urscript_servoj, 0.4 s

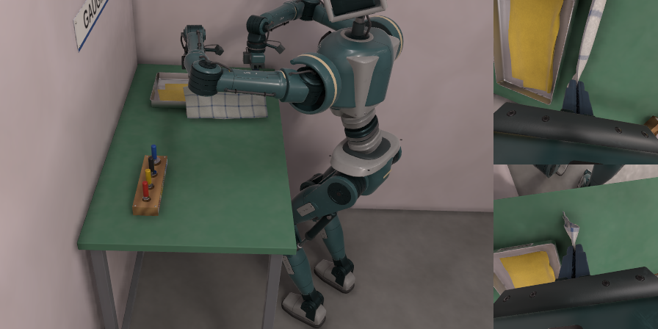R joints 97 3 -87 96 -78 86 48, 342 95 150, -9 10 -99, -71 70 14, 3. L joints 107 56 -103 102 100 -77 -91, 491 246 150, 15 -15 -98, -68 70 -21, 2. Torso joints 348. Base. Camera -643 1420 1037, 48 -64 -60, -77 -63 5
servoj([1.6917, 0.0517, -1.5246, 1.6736, -1.3564, 1.5075, 0.8338]) # right
rq_move(249) # right
servoj([1.8712, 0.9757, -1.8043, 1.7748, 1.7446, -1.3402, -1.5903]) # left
rq_move(250) # left
set_torso([0.348])
set_base([0.000, 0.000, 0.0000])

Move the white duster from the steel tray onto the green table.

servoj([1.6016, -0.0815, -1.6276, 1.6724, -1.4664, 1.3943, 0.9493]) # right
rq_move(242) # right
servoj([1.7982, 1.1576, -1.8882, 1.9204, 1.6347, -1.2241, -1.6269]) # left
rq_move(255) # left
set_base([0.000, 0.000, 0.0001])
